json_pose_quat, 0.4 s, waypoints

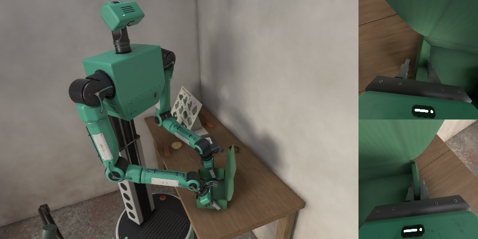R 533 -3 21, 51 26 -82, 48 -88 2, 10. L 411 184 40, 24 15 -96, 48 -88 -1, 45. Base. Camera 910 -731 1016, -54 68 -50, 81 57 -9
{"right": {"position": [0.533, -0.003, 0.021], "rotation": [0.064, -0.923, -0.238, -0.296], "gripper": 0.010}, "left": {"position": [0.411, 0.184, 0.040], "rotation": [0.042, -0.959, -0.245, -0.135], "gripper": 0.045}, "base": [0.000, 0.000, 0.000]}

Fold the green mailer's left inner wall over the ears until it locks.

{"right": {"position": [0.532, -0.003, 0.016], "rotation": [0.062, -0.921, -0.239, -0.302], "gripper": 0.011}, "left": {"position": [0.423, 0.197, 0.029], "rotation": [0.083, -0.920, -0.232, -0.306], "gripper": 0.044}}
